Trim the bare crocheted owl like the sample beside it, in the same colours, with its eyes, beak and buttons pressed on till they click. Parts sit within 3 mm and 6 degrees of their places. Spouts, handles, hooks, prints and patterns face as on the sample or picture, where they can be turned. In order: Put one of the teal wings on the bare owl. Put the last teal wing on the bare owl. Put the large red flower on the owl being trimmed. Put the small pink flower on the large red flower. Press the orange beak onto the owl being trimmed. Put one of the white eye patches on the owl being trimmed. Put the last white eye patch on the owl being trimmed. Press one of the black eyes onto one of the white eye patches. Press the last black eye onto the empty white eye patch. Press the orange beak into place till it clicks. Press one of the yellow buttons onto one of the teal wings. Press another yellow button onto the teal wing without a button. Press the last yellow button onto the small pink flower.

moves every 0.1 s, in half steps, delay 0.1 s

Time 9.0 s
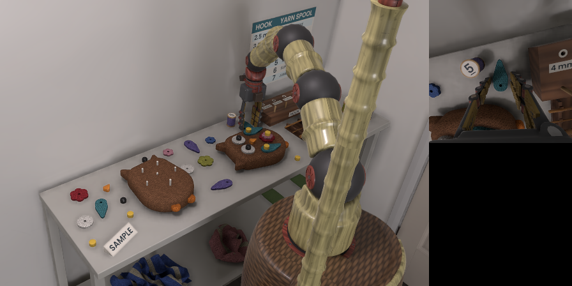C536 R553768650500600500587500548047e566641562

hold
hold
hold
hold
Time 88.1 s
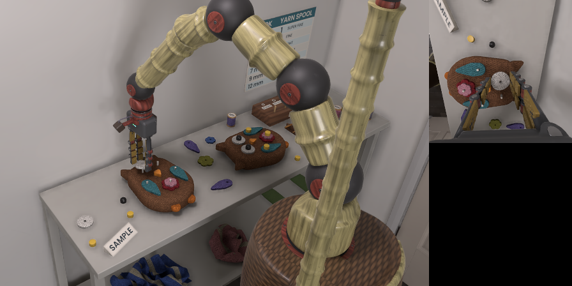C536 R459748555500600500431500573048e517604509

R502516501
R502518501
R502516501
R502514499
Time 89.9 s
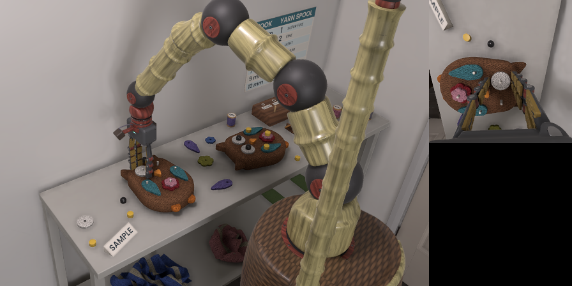C536 R459753555500600500431500573055e515607510

R502476501
R499458498
R493444490503498503500
R477436470507494510500
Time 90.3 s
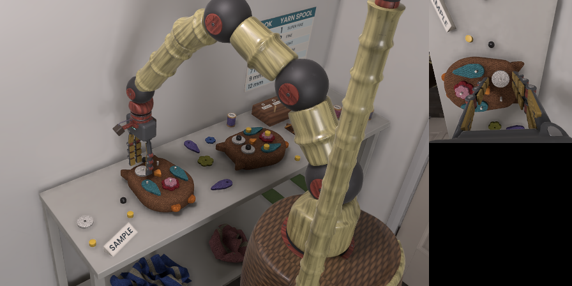C536 R458747554499600501431499572061e517603507

R462436451513490518500
R452450438516486523500
R444466434517484526500
R441482431517484528500
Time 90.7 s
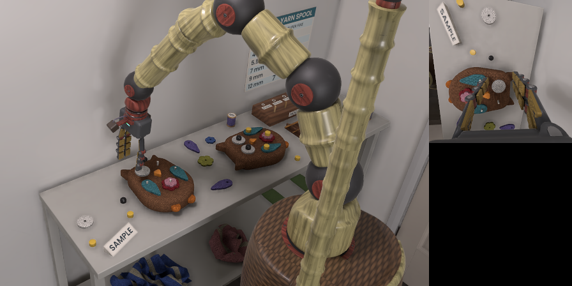C536 R449737542484598511426481565061e521593496

R438488428515482525500
R437494423507480512500
R438500421499478498500
R439510424490480485500
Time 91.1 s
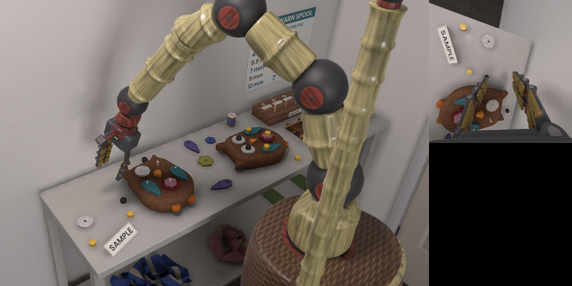C536 R435736527473595514421470553061e518593487

R444520427488482476500
R451530433488484471500
R459540440488484471500
R470550454488488476500
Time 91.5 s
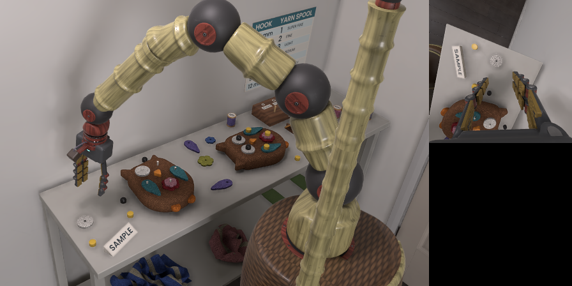C536 R425742513491600504411490544061e504602484

R480556469490490483500
R492550483495494490500
R498534493
R502516499
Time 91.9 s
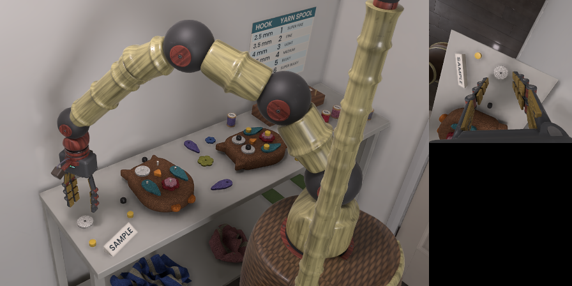C536 R421753509501600500408501540061e496613485

R502506501
hold
R502498501
hold
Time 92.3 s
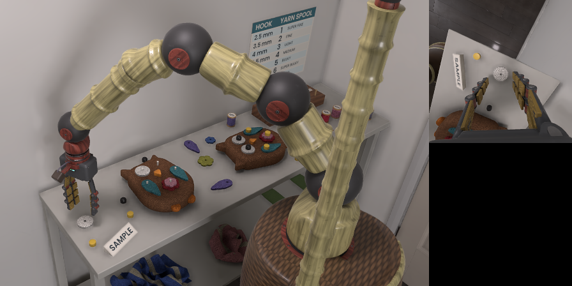C536 R421754509500600500409500540061e495613485

hold
R502506501
R502518501
R502538501
R500550500
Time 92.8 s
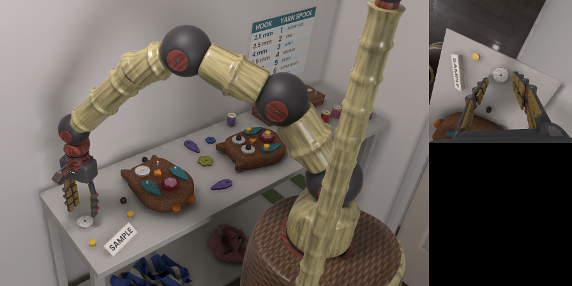C536 R421758509500600500409500540061e494616486

R502552499
R504544499
R504526501
R504512501
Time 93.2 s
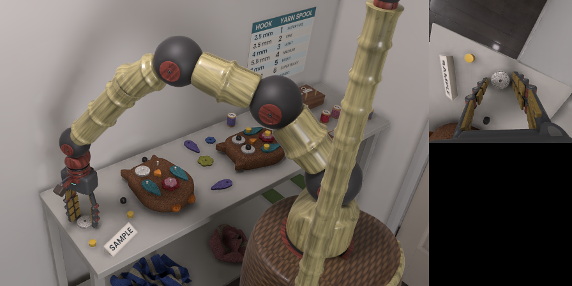C536 R421768509500600500409500540061e490623487

R502500501
hold
hold
R502498501500500500490
R502494501500500500490
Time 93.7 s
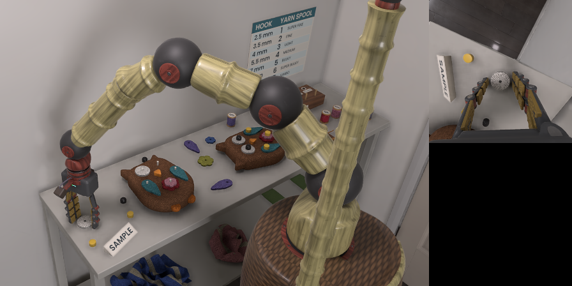C536 R421768509500600500409500540061e490623487

R502494501500500500490
hold
R504494499
R504494499500500500490
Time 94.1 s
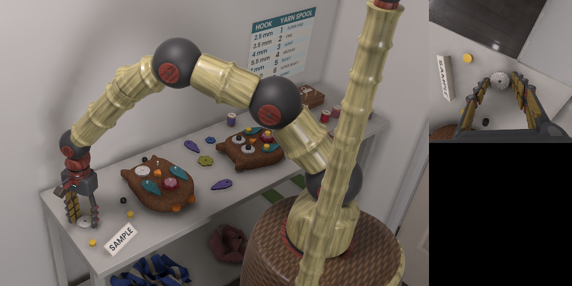C536 R421768509500600500409500540052e490623486

hold
hold
hold
hold
hold
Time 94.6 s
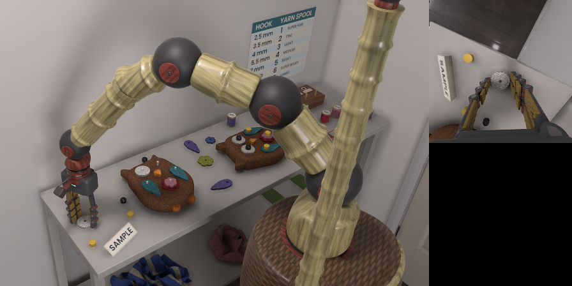C536 R421768509500600500408500540048e490623486

hold
R504488501
R504474501
R504452501
